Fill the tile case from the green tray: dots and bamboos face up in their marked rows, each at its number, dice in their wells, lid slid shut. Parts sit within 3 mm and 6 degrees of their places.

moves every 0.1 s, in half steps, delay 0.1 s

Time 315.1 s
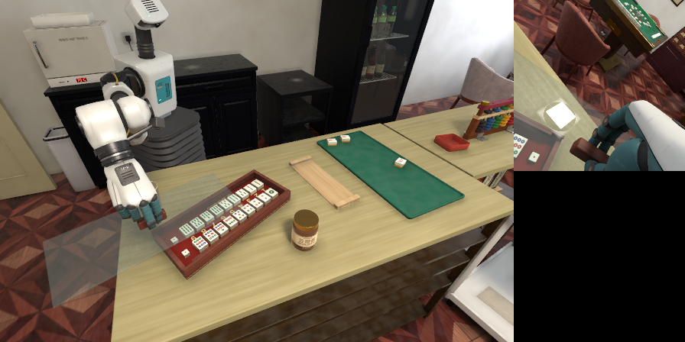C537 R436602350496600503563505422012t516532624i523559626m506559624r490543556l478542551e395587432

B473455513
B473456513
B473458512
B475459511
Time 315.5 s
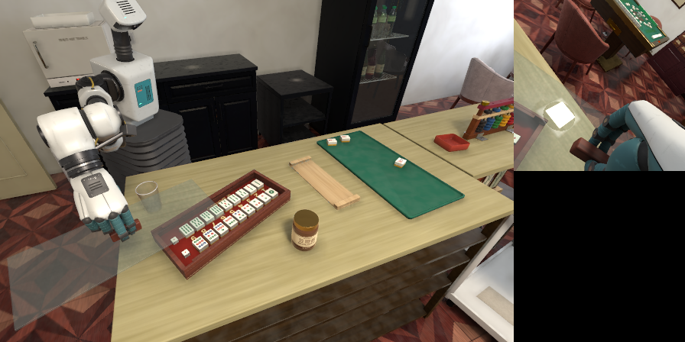C537 R425602342495600503566505425012t516532624i523559626m506559624r490543556l478542551e380587423

B476460511
Rt501513496m500496499 B477463511
B478465510
R497492506 B480468509
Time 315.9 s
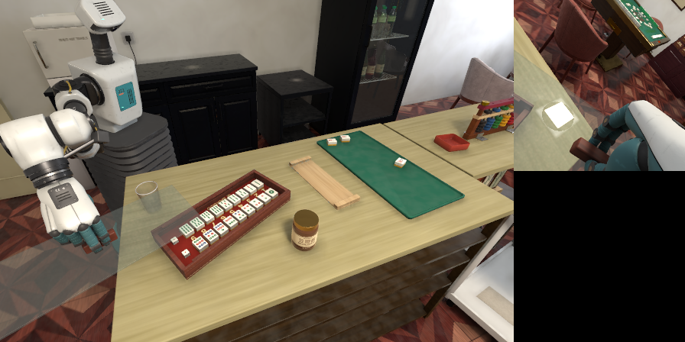C537 R416602337495600503568505427012t515532624i523559626m506559625r490543556l478542551e371587417

B481470508
B483473508
B485476507
B487479507
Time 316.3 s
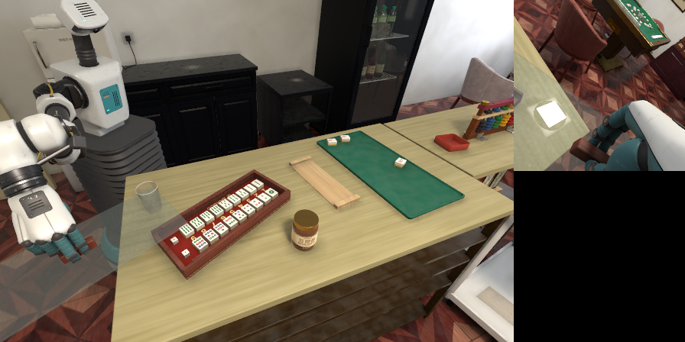C537 R408602331495600503569505428012t515532624i523559626m506560625r490543556l478542551e361587411

B489482505
B491485504
B493488503
B495492503
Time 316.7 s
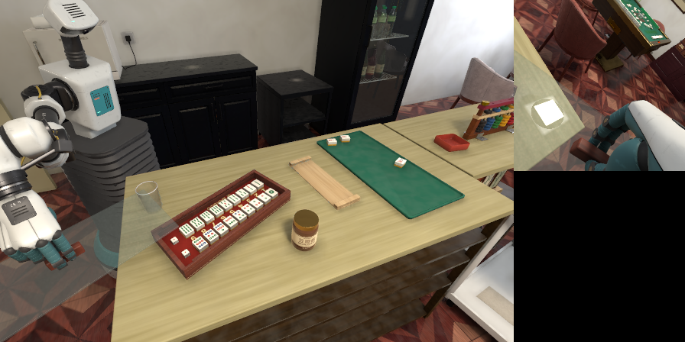C537 R404602328495600503570505429012t515532624i523559626m506560625r490543556l478542551e355587406

B497496502
hold
hold
hold
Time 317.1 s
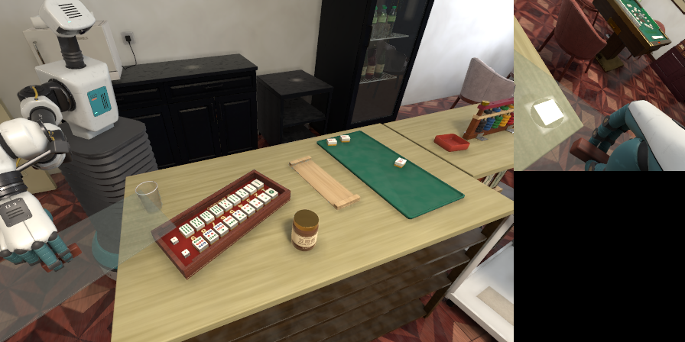C537 R404602328495600503571505429012t515532624i523559626m506560625r490543556l478542551e354587405

hold
hold
hold
hold
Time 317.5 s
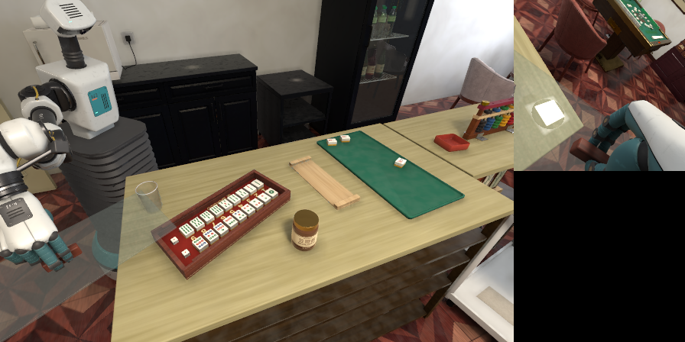C537 R403602328495600503571505429012t515532624i523559626m506560625r490543556l478542551e353587405

R497512506
R496530504
R493550502
R493556502
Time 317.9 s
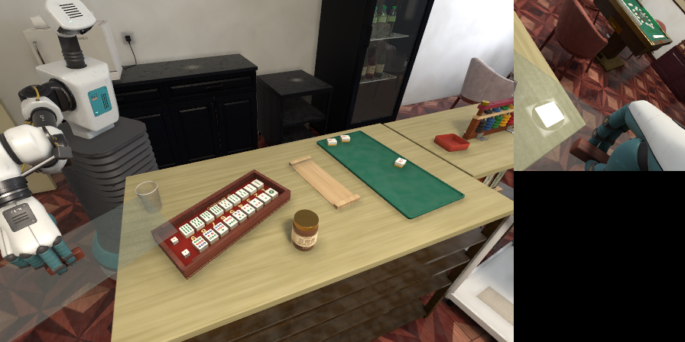C537 R403606328495600503571505429012t515532624i523559626m506560625r490543556l478542551e353590405

R494566503
R494568503499498499500
R493562502
R493550502
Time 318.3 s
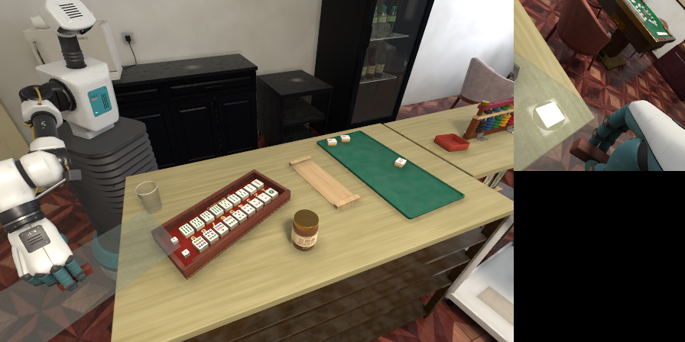C537 R402622327496600502571505430012t515532624i523559626m506560625r490543556l478542551e347603405

R494538503501500499500
R497528503
R497512503
hold
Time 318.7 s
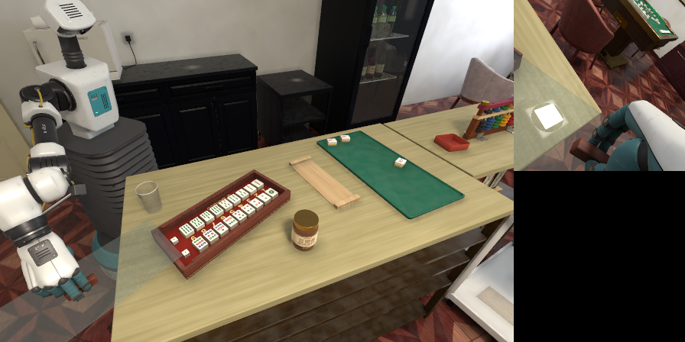C537 R402628327496600503571505430012t515532624i523559626m506560625r490543556l478542551e345607405

R499494504
hold
hold
R499502504499504501500
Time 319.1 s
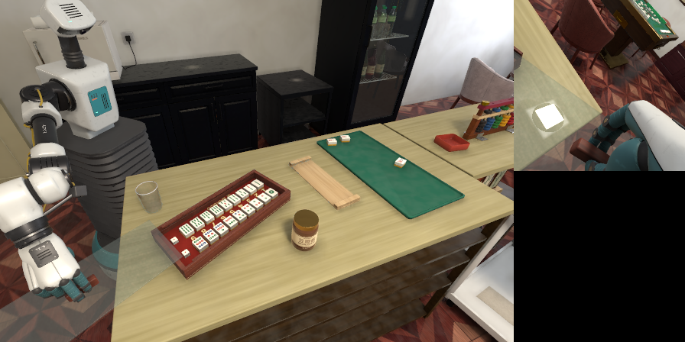C537 R402629327496600503571505430012t515532624i523559626m506560625r490543556l478542551e345607405

R500510506497506503500
R500516506499506504500t503513496i499492497m500495497
R500514503
R503508497
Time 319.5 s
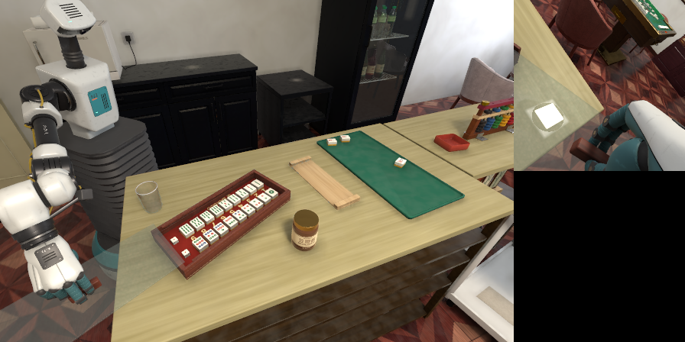C537 R402632327494600502569506428012t516532624i524559626m506559625r490543556l478542551e346608406

R507500495
R508494494
R508494494
R507496495497500497500
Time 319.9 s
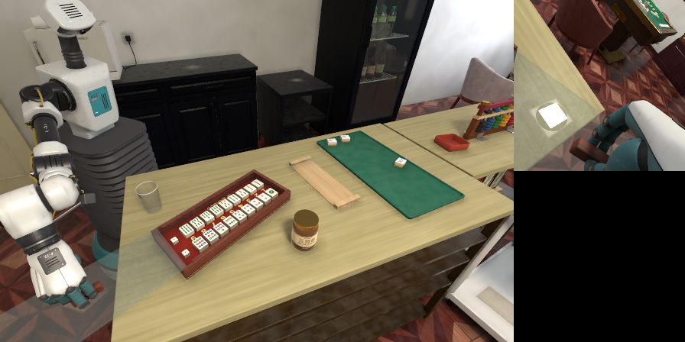C537 R404633325494600502569506428012t516532624i524559625m506559624r490543556l478542551e348605406

R506498497496500496500
R501506499493500493500
R499510501491500492500
R497510506491500492500
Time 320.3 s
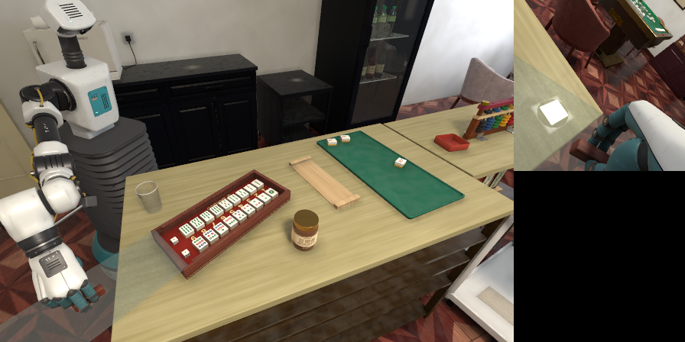C537 R405635324498600498569500428012t515532624i524558625m506560625r490543556l478542551e347608406

R498506509493500493500
R495502514
R494500519497500500500
R495496514
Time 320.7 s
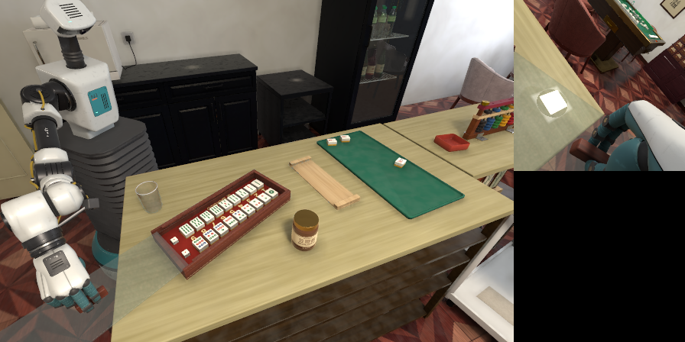C537 R405637326501600495569496428012t515532624i524558625m506560625r490543556l478542551e343615407

R498494509
hold
hold
R506494511
R514494518
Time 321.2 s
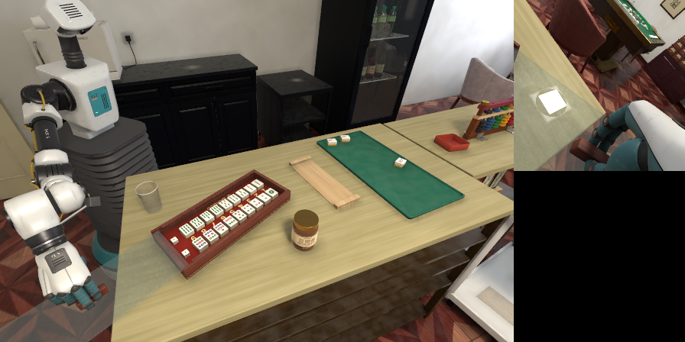C537 R404637326500600495569496428012t516532624i524559625m506560625r490543556l478542551e343615407

R521494527
R526494531500500500500
R533494538501500499500
R536494541
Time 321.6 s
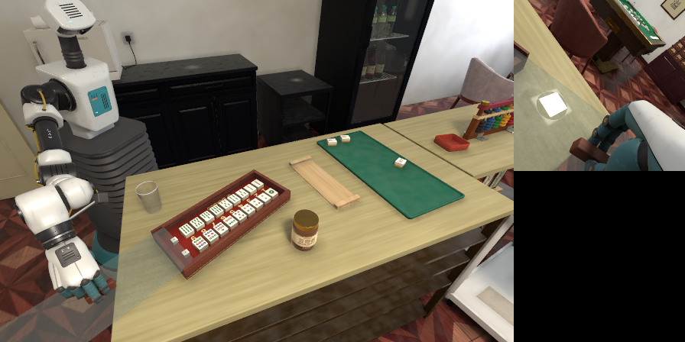C537 R409637331500600495569496428012t516532624i524559625m506560625r490543556l478542551e346617410

R545492549
R551494554
R557494560
R560494565
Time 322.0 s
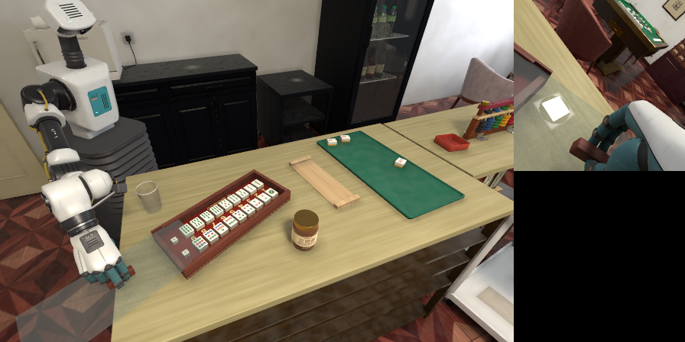C537 R418637340501600495569496428012t516532624i524559625m506560625r490543556l478542551e352619416

R563494568
R564494566
R562494565
R562494565
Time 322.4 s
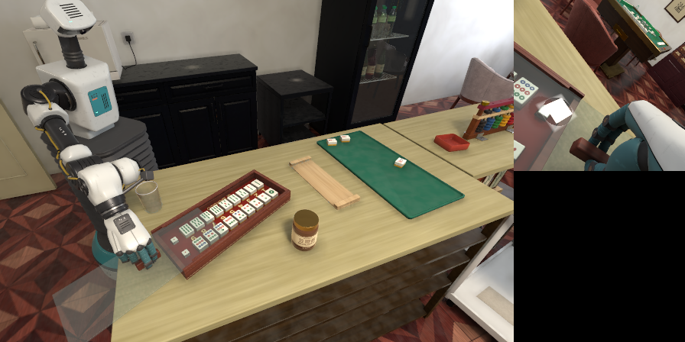C537 R429637352501600495569496428012t516532624i524559625m506560625r490543556l478542551e359619423

R561494567
R562494565
R563496568
R564494566
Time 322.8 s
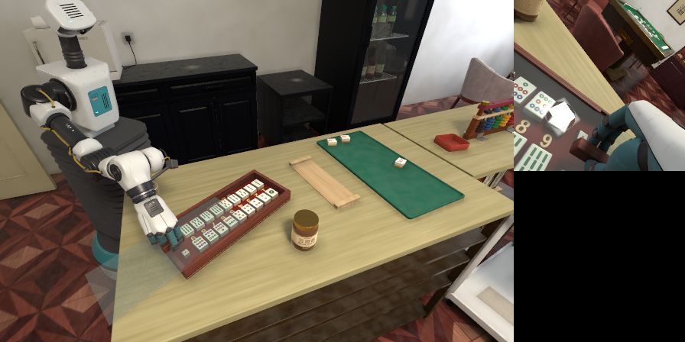C537 R444637366501600495569496428012t516532624i524559625m506560625r490543556l478542551e369616434

R563494568
R560494565
R561494567
R559494562
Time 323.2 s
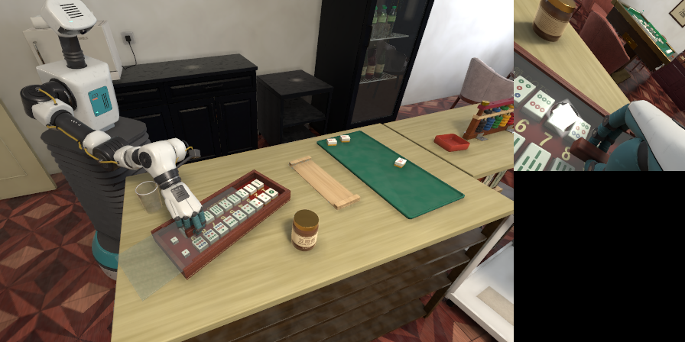C537 R456637378501600495569496428012t516532624i524559625m506560625r490543556l478542551e376611442

R557496560
R549494553
R542494546
R533494538
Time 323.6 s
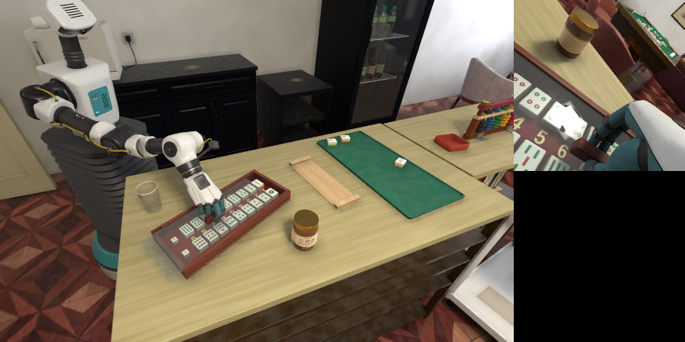C537 R467637389501600495569496428012t516532624i524559625m506560625r490543556l478542551e381603447

R524494530
R515494522
R506494514
hold
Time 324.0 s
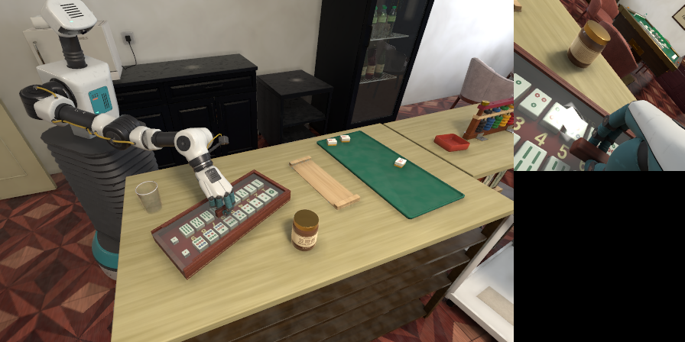C537 R472637394501600495569496428012t516532624i524559625m506560625r490543556l478542551e383598449

hold
hold
hold
hold
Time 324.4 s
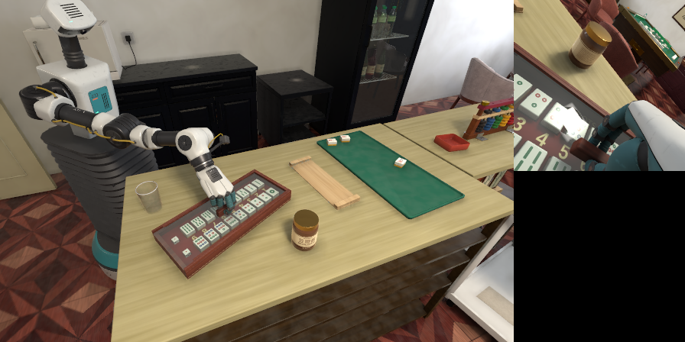C537 R473637394501600495569496428012t515532624i524559625m506560625r490543556l478542551e383597449

hold
hold
R497496503t502510497i499494498m500496499
R497498503t501504499i500498499m500499499
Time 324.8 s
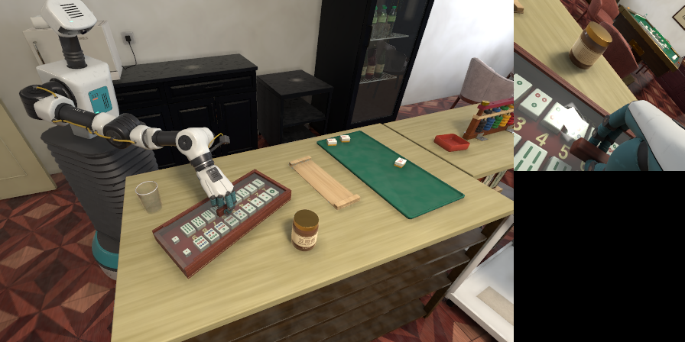C537 R473637395501600495569496428012t516532624i524559625m506560625r490543556l478542551e383597449

R497496503t500499500i500501500m500501500
R497494503t500497500i500503500m500503500
R497492503t500495500i500505500m500505500
R496488502t500485500i500516500m500515500r500498503l500499501
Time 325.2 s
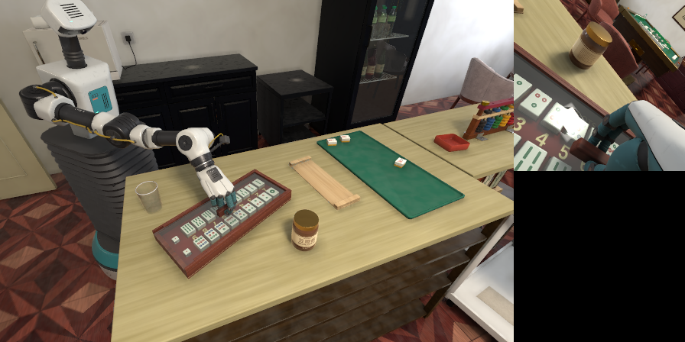C537 R473637395501600495569496428017t515529625i524561625m507562625r490543556l478542551e383596449

R494472503t500482500i500518500m500519500r500498506l501498505
R495450506t500487500i500515500r500498506l501499504
R494424513r500500503l501499503
R490412523r500500502l501498503
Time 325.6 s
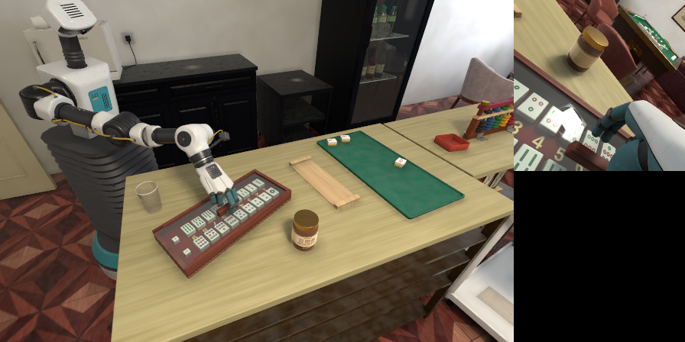C537 R473632394501600495569496428051t515513625i524579626m507580625r490540561l478540555e383595449

R485412538r500500502
R480424552l500500502
R478446553r500500502l500500501
R482462543r500500502l500500501
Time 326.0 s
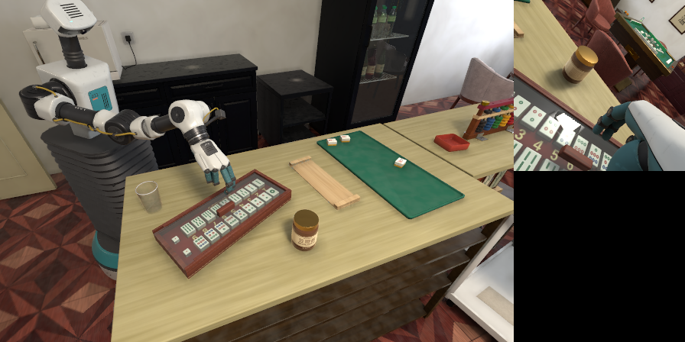C537 R470615402501600495569496428055t515512625i524582626m507582625r490540564l479538558e384597454

R489480527501500501500l500500501
hold
Rl501501501
hold
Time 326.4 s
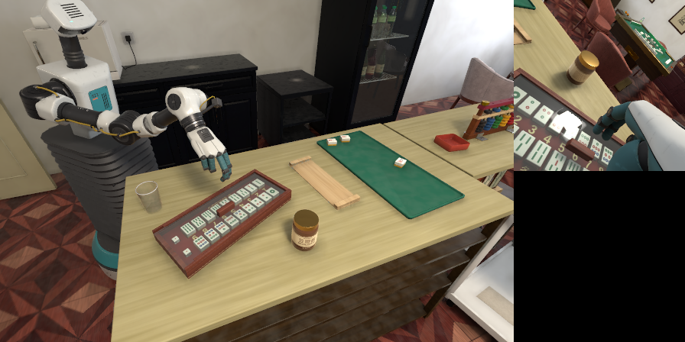C537 R468612406501600496569496428055t515512625i524582626m507582625r490540566l478538559e385598456

hold
hold
hold
hold
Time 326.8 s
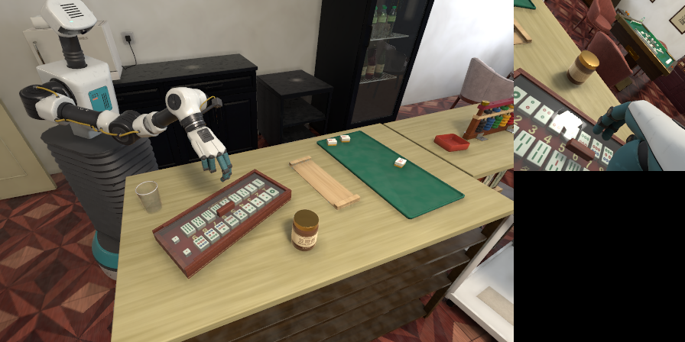C537 R468612406501600496569496428055t515512625i524582626m507582625r490540566l479539559e385598456

hold
hold
hold
hold
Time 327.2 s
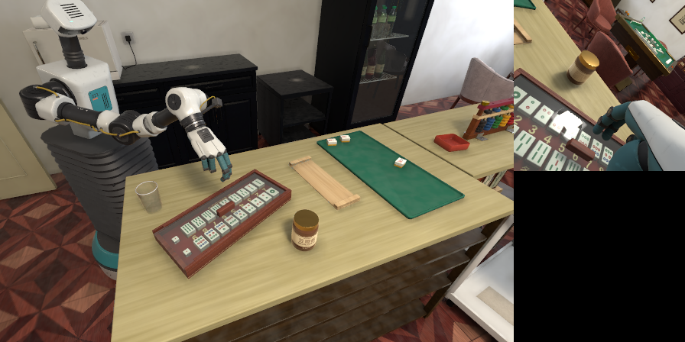C537 R468612406501600496569496428055t515512625i524582626m507582625r490540566l479539559e385598456

done
